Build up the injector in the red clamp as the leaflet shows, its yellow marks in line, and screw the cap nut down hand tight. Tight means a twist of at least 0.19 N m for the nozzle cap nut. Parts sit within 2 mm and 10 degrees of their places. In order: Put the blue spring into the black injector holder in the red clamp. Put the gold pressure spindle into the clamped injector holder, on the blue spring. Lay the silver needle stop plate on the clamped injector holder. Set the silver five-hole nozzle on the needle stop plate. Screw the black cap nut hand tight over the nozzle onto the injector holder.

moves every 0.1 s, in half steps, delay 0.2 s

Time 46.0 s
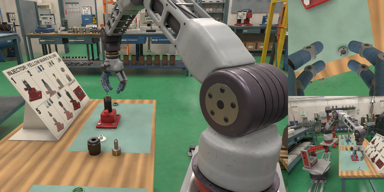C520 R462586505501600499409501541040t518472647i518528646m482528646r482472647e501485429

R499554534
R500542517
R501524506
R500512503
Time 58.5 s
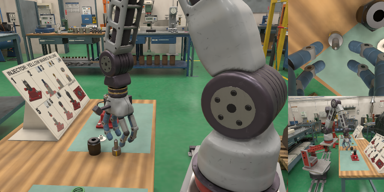C520 R477597407500600500426500568040t518472647i518528646m482528646r482472647e504446384

R500524500
R500514500
R500506500
R500502500
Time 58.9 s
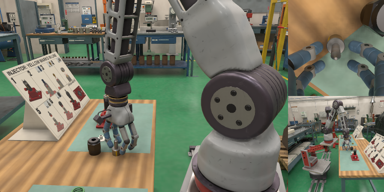C520 R477602407500600500426500568040t518472647i518528646m482528646r482472647e500450387

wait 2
Rt500502500i500499500m500499500r500502500
R500498500t500505500i500495500m500495500r500505500
Rt500505500
Rt500505500i500496500m500495500r500505500
Rt500505500i500496500m500495500r500505500
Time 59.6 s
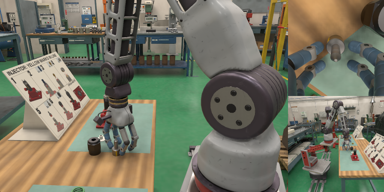C520 R477602407500600500426500568032t518476647i518525646m482524646r482476647e500450387

Rt500505500i500496500m500495500r500505500
Rt500499500i500496500m500495500r500505500
Ri500501500m500495500r500505500
Rm500495500r500505500
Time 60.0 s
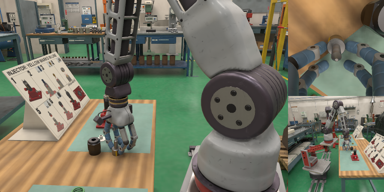C520 R477602407500600500426500568027t518479647i518523647m482519646r482481647e500450387

Ri500501500m500495500r500505500
Rm500495500r500505500
Rm500495500r500505500
Rm500495500r500505500
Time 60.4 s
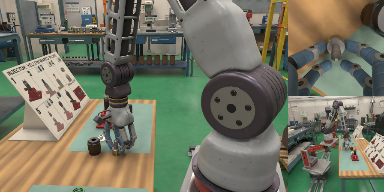C520 R477602407500600500426500568030t518477647i518523647m482513647r482487647e500450387

Rm500495500r500505500
Rm500495500r500505500
Rt500501500i500498500m500499500r500501500
Rt500506499i500492498m500494497r500507497
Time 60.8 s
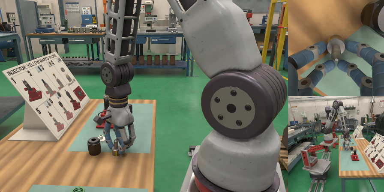C520 R477602407500600500426500568030t518477647i518523647m482508647r482492647e500450387

Rt500502500i500498500m500498500r500503500
Ri500498499m500498499r500502499
Rt500505498i500492497m500492496r500508496
R500498500t500510496i500485495m500485493r500514492
R500496500t500512496i500483494m500483492r500517492
R500490500t500511496m500484492r500516492
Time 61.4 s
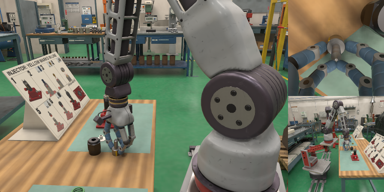C520 R477602407500600500426500568025t518480646i518521646m482506646r482495646e500450387

R499480502t500511496
R498466506500494500500
R494452515500486500500
R486438535500472500500
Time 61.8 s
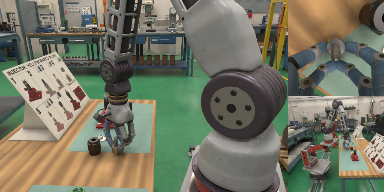C520 R477596408500600500424500565025t518480646i518521646m482505646r482495646e503447385

R480430553500458500500
R474430571500448500500
R471434581500442500500
R468440589501440498500
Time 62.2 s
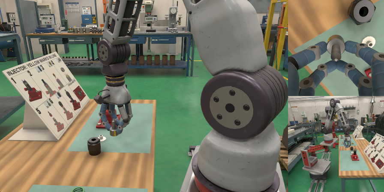C520 R473582421500600500407500537025t518480646i518521646m482505646r482495646e511443381

R467446590501438498500
R464454591500438500500
R464458591500438500500
R464464591500436500500
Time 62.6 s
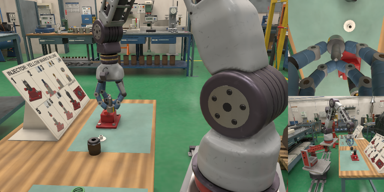C520 R465571440500600499400500492025t518480646i518521646m482505646r482495646e511444386

R465470589500436500500
R467480583503440500500
R471490571503448500500
R480504550500464500500
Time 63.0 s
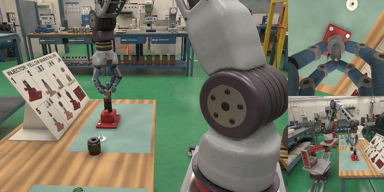C520 R459565457500600499412500453024t518480646i518521646m482505646r482495646e507450395

R489514532500478500500
R494514515502490501500
R496508505
R500502500
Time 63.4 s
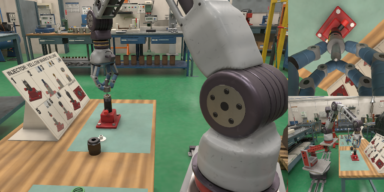C520 R456567465500600499423500437024t518480646i518521646m482505646r482495646e504455401

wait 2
R500500500
hold
R502504501498510499500
R504506501498516499500
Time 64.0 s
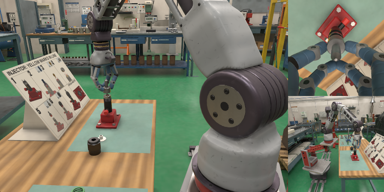C520 R456568465500600500423500437024t518480646i518521646m482505646r482495646e504455401

R504508501498512499500
R500506500
R500508500
R500508500
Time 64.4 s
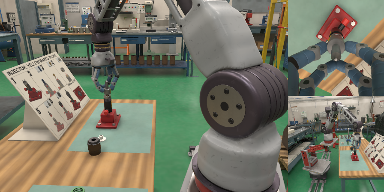C520 R457570465501600499418500443024t518480646i518521646m482505646r482495646e504456402

R500508500
R500506500
hold
hold
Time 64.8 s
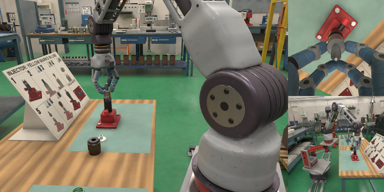C520 R457571465501600499418500443024t518480646i518521646m482505646r482495646e503457403

R500502500t500506498i500492497m500492496r500508496
Rt500499500i500499500m500499500r500501500
Ri500501500m500501500r500499500
Rt500499500
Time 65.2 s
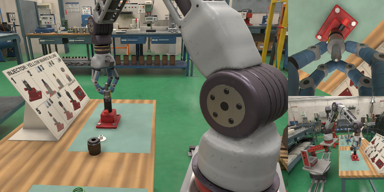C520 R457571465501600499418500443028t518479646i518523646m482507646r482493647e503457403

Rt500499500i500501500m500501500r500499500
Rt500499500
Rt500495500i500505500m500505500r500495500
R500496500t500492500i500508500m500512500r500488500
R500478500t500489500i500511500m500518500r500482500
R501456498t500489500i500512500m500521500r500479500
R500430490t500491500i500510500m500517500r500482500
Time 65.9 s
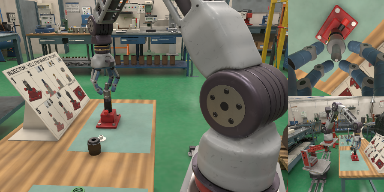C520 R457568465501600499418500443047t518468646i518532646m482521647r482479647e504456402

R499420474t500495500i500506500m500511500r500489500
R499444434502496501500t500499500i500502500
R500480394500494500500t500501500i500499500
R498510373500494500500t500502500i500498500
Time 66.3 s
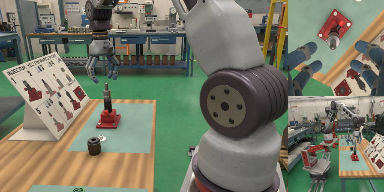C520 R457555455500600500419500442061t518462646i518539646m482534647r482466647e508449393

R499530372500494500500t500503500i500497500
R498544376500494500500t500502500i500497500
R499554382500494500500
R500566390499494502500
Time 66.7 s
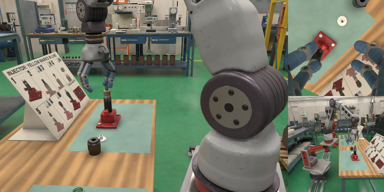C520 R456561431500600500421501439056t518465646i518537646m482535647r482466647e511442379

R500576400497494500500
R499584419
R499584442500498500500
R500572467
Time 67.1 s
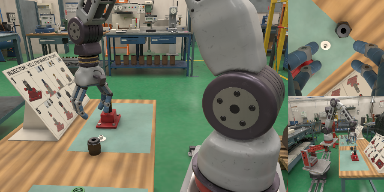C520 R456577410501600500423500436055t518465646i518536646m482535647r482466647e505443375

R501554486
R501532496
R500514500
hold
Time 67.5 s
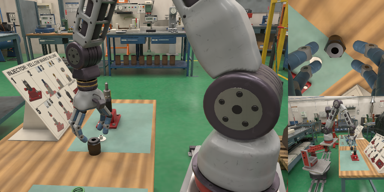C520 R456589405500600500424501435055t518465646i518536646m482535647r482466647e498447377

R500500500
hold
hold
R500512503499496502500
R501524506499492502500
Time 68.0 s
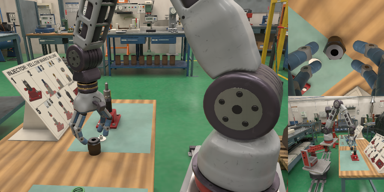C520 R455590405500600500424500435055t518465646i518536646m482535647r482466647e498447378

R501532506
R500530503
R500524500
R500514500
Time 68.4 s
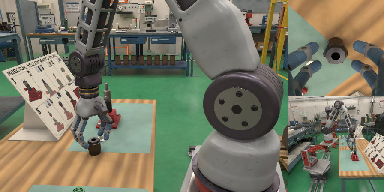C520 R456596406500600500426499433055t518465646i518536646m482535647r482466647e494450381

R500508500
hold
hold
hold
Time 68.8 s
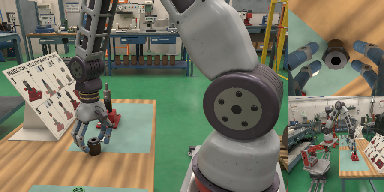C520 R456598406500600500426499433055t518465646i518536646m482535647r482466647e493451382

Rt500503500i500497500m500497500r500504500
Rt500505500i500495500m500495500r500505500
Rr500505500
R500500500500498500500t500505500i500495500m500495500r500505500
Rt500505500i500495500m500495500r500505500
Rt500505500i500495500m500495500r500505500
Rt500505500i500495500m500495500r500505500
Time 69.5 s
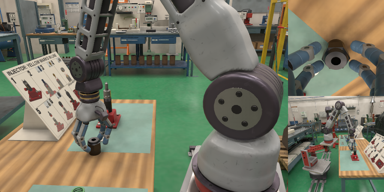C520 R456598406500600500427499432043t518471646i518530647m482529647r482471647e493451382

Rt500505500i500495500m500495500r500505500
Rt500505500i500495500m500495500r500505500
Rt500505500i500495500m500495500r500505500
Rt500505500i500495500m500495500r500505500
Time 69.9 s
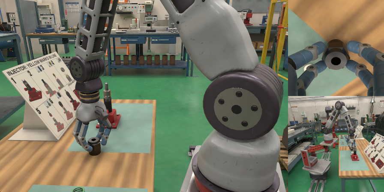C520 R456598406500600500427499432031t518477646i518524646m482523647r482477647e493451382

Rt500499500i500495500m500499500r500500499
Rt500504498i500494498m500493497r500507497
R500500500500502500500t500514495i500481493m500479492r500521492
R500498500t500524490i500470485m500468485r500533485
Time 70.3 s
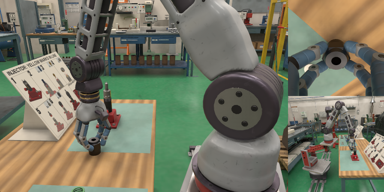C520 R456598406500600500427499432025t518479647i518520647m482521647r482479647e493451382

R500494500t500525489i500467483m500466483r500535482
R500488500i500467482m500466482
R500480500
R500464503
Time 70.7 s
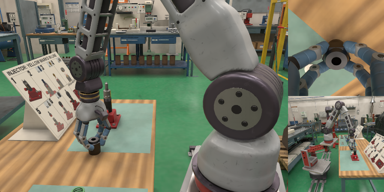C520 R456596406500600500426499433021t519482646i518519646m482519646r482482646e493451381

R501446508500498500500i500467483
R500424523500496500500
R501410538500494500500
R504404558500492500500
